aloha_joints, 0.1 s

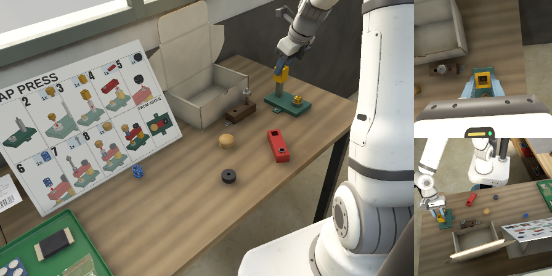R joints 22 22 104 23 40 122, 605 -163 119, 34 13 -93, 34 -94 0, 31. Torso joints 424. Camera -126 335 593, 72 -23 -65, -36 -93 -7
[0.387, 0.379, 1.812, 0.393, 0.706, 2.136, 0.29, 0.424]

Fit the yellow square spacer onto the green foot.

[0.387, 0.419, 1.844, 0.428, 0.640, 2.090, 0.19, 0.424]
